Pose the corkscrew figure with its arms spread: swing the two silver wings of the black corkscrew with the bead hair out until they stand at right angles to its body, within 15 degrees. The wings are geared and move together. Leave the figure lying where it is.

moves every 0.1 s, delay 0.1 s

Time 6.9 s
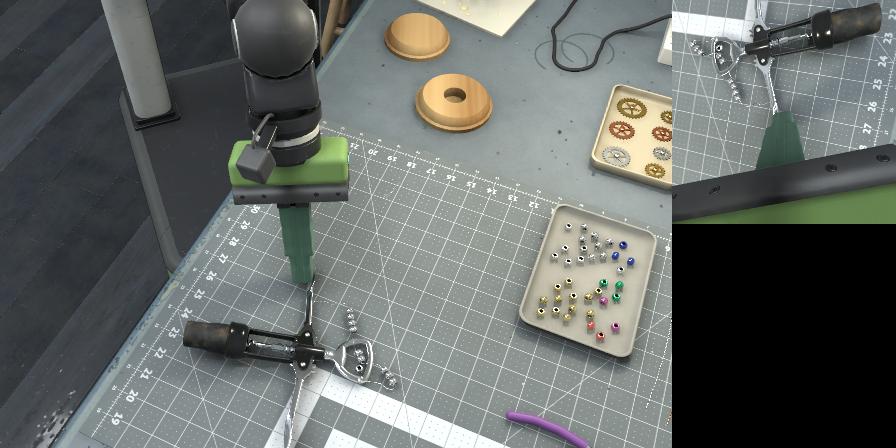C553 R492665360506595469400508503000e483601406

R499500500500500500500
hold
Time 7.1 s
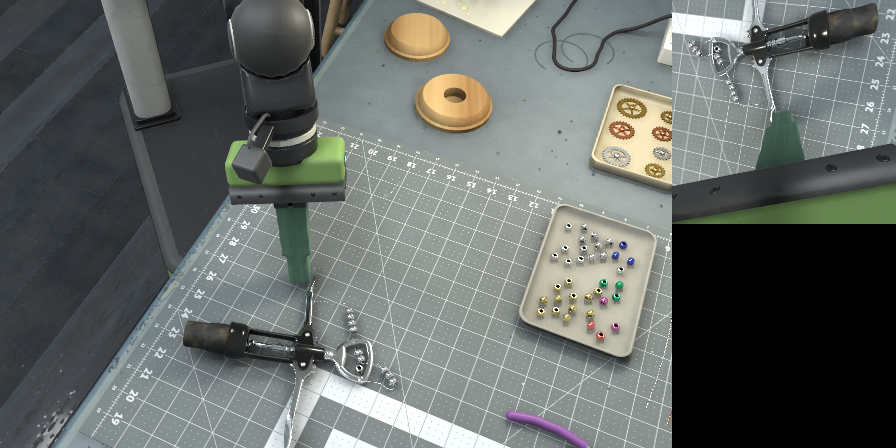C553 R492665360506595469400508503000e483601406

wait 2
R500496500e500496500
R500488500e500488500
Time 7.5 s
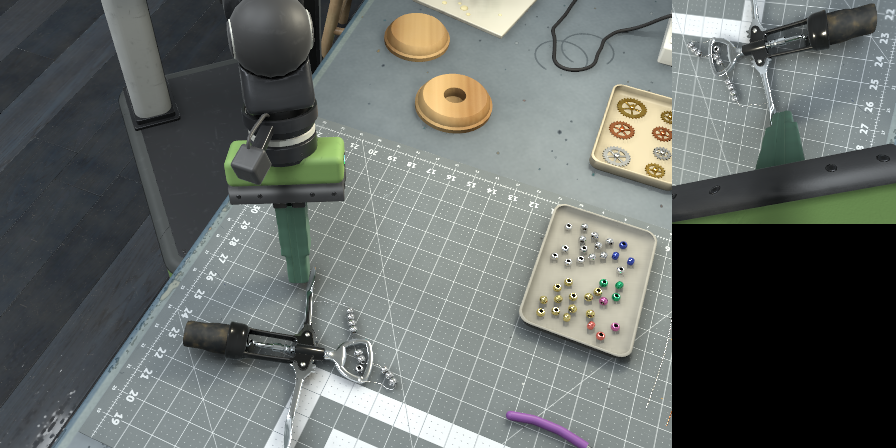C553 R492665360506595469400508503000e483601406

R500479500e500480501
R500470500e500474503
